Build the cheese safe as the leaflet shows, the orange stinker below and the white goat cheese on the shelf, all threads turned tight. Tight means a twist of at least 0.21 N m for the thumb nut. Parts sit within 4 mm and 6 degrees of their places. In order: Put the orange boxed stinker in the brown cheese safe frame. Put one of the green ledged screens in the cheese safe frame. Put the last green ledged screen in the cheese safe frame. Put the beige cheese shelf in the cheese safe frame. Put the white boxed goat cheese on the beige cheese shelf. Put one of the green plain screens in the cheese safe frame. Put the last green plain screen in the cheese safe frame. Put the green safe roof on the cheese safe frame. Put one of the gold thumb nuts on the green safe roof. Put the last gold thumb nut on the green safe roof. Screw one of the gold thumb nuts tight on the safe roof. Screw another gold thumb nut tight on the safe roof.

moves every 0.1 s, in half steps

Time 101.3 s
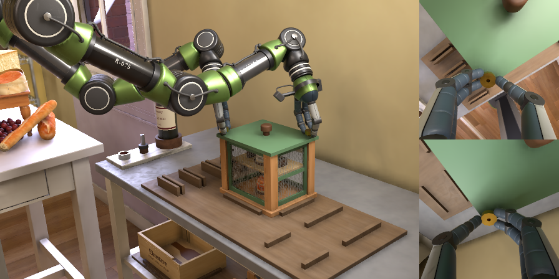C520 R561619583514599504473500596020t500479644i512517646m488515646e476580554 L502619598514599500494500400020t500519644i512482646m488482646e414592609

R498498496499374502500t500498500i500503500m500503500 L497498498499406502500t500503500i500497500m500498500
R498496496500354500500i500502500 L498498496502370501500t500501500
R499496497501348498500 L498498496500354500500
R501496498502348497500i500499500 L499498497501350498500t500498501i500502501m500502501
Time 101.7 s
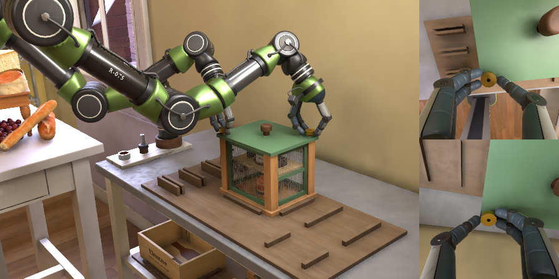C520 R561619583505599512414499551025t500477644i512519646m488518646e470590546 L502619598510599508554501416025t500522644i512480646m488480646e408598606

R503498499502348497500t500506499i500495499m500496499 L500498500501348498500
R502496501502374497500t500510497i500491498m500492498 L503496499500374496500t500502501i500500501m500499501
R502496501502420497500t500511497m500492498 L503496499500420496500t500497499i500502499m500502499
Rt500510497i500492497m500492498 L500498500502464497500t500492497i500506498m500505498
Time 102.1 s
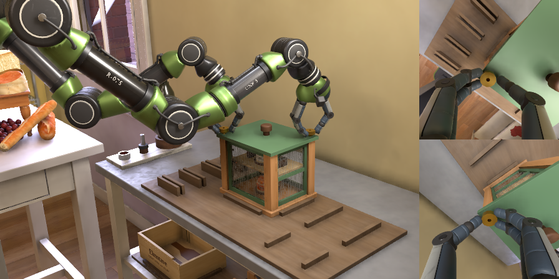C520 R561619583497599513402499480019t500480644i512517646m488516645e471593540 L503618598503599513596500474024t500522645i512480647m488481647e406599601

Ri500491497 Lt500488496i500509497m500508497
Ri500490497m500491498 Lm500508497
Rm500491497 Lt500490496i500510496m500510497
R497496501501508498500 L496498500500504500500t500490497
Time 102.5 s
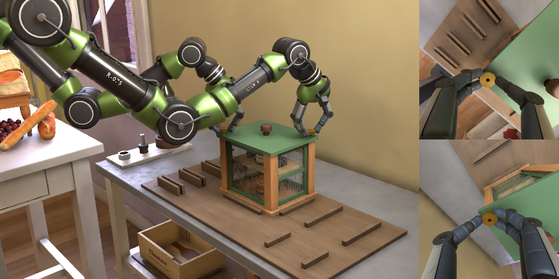C520 R561619583496599513403500475019t500481644i512517646m488516646e471593540 L503618598503599514598500478019t500518644i512482646m488482646e405599600

R496496500500546500500 L496498500500526500500i500510497
R496496500500592500500 L495498501500554500500
R495496501500628500500 L495498501500592500500
R495496501498646499500 L493498503500622500500t500491497m500508498
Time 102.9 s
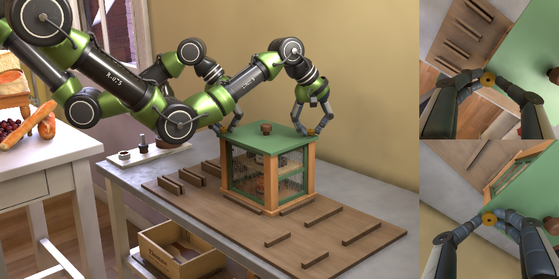C520 R561619583501599514401499514019t500480644i512516646m488516646e470593543 L503619598506599513589501455019t500518644i512482646m488483646e405600602

R493496503498652499500 L493498503498640499500
R495496501497654498500 L493498503498650499500t500492497i500508497m500507498
R496496502497656498500 L495498504498652499500m500506498
R495496501497640498500t500507498i500494498m500494498 L496496502497642501500t500494498i500505498m500504498
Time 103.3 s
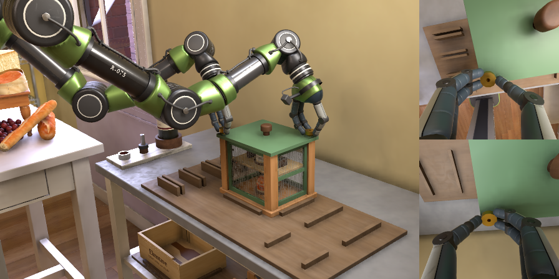C520 R561619583511599509446498584019t500480644i512515646m488515646e473585551 L502619598513599505528502404019t500519644i512482646m488483646e410596608

R496496500497560498500t500503499i500498499m500498499 L497496501497580501500t500498500i500502500m500502500
R498496499498468499500t500499500i500501500m500501500 L497496501497506501500t500501500i500499500m500499500
R498496496498396499500t500498500i500502500m500503500 L498498499498430499500t500502500i500498500m500498500
R498496496500362500500t500498500i500503500m500504500 L498498499500384500500t500503500i500497500m500497500
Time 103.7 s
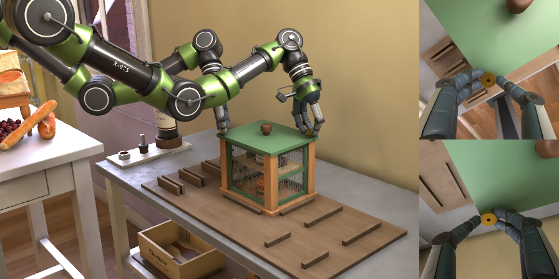C520 R561619583511599508451499587022t500477645i512517646m488516646e474584552 L502618598514599501507501400022t500520645i512481647m488481646e412593609

R498498496499352497500m500503500 L499498497500358500500i500497500
R499498497499348497500t500499501m500502501 L499498497500350500500i500501500m500499500
R501498498499348497500t500504500i500497500m500497500 L501498498499348497500t500496499i500505499m500504499
R503496499502364497500t500509498i500493499m500493499 L501498498499360497500t500491498i500509498m500508498
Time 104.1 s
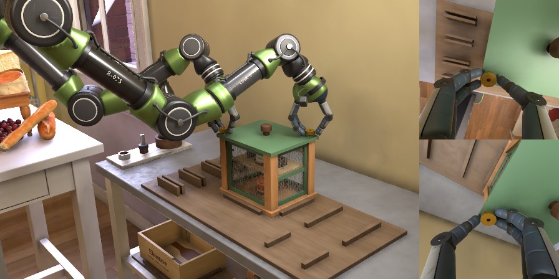C520 R561619583501599513402499520025t500477645i512519646m488519646e470592543 L503619598507599511578502437025t500522645i512481646m488480646e406599604

R502496501502444497500t500512496i500490497m500490497 L500496500500422496500t500497501i500502500m500503500
R497496501501534498500 L498498499502496497500t500499500i500502499m500501500
R495496501501606498500t500510497i500489497m500491497 L495498501501570498500t500495498i500507498m500505499
R493496503500640500500 L493500503500616500500t500492496i500510496m500508497
